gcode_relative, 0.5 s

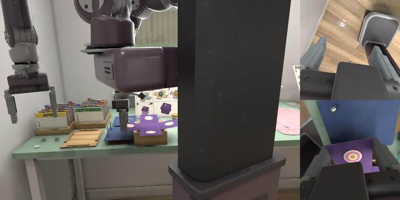R 372 64 72, 0 -1 -100, 92 -38 0, 87. L 232 382 206, 0 0 -100, 0 -100 0, 94. Base. Camera -424 314 375, 88 -42 -23, -43 -90 -3

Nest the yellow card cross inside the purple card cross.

T1 G91 G1 X0.1 Y0.2 Z2.7 A-0.1 B0.1 C0.0 S94.0
